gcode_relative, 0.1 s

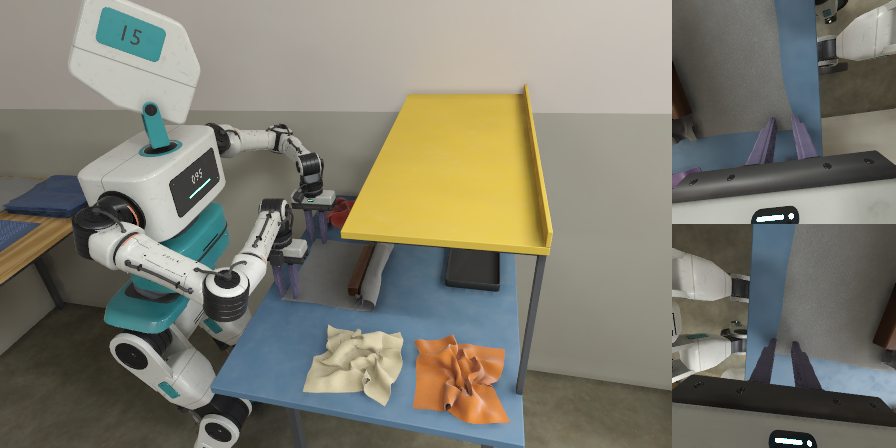R 327 20 13, 0 1 -100, 100 -1 0, 28. L 327 288 13, 0 0 -100, -100 0 0, 28. Base. Camera 793 -906 841, -27 81 -52, 96 27 -9

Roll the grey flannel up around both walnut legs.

T1 G91 G1 X1.5 Y-0.1 Z0.5 A0.0 B0.0 C0.0 S21.7
T2 G91 G1 X1.6 Y0.4 Z0.0 A0.0 B0.0 C0.0 S21.8
